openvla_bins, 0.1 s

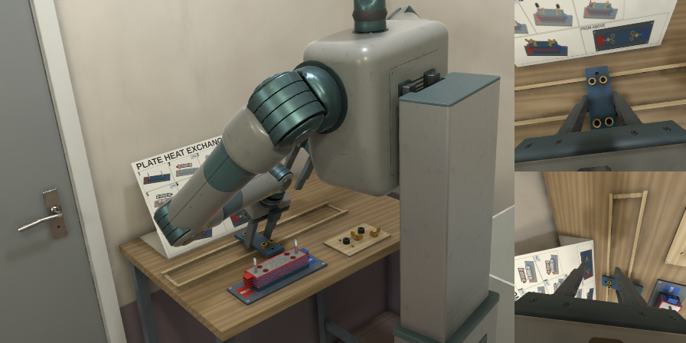R 107 19 1819, -35 79 50, 46 61 -65, 68. L 3 197 1757, -18 71 68, 80 -29 52, 58. Base. Camera 864, -9 -92 -37

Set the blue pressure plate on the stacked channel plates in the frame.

128 128 128 128 128 128 135 127 121 123 128 129 128 87 128 128 128
